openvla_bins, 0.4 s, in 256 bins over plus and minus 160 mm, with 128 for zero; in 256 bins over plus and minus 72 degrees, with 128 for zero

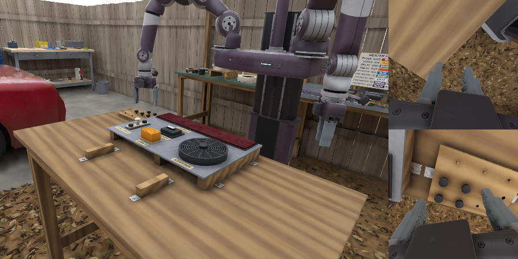R -241 -138 1243, -4 94 34, -97 -12 22, 92. L 398 31 772, -5 94 35, 19 -33 92, 35. Base. Camera 413, 5 -94 -35

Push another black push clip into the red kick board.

87 132 168 127 147 135 251 128 128 128 128 128 128 94 128 128 128
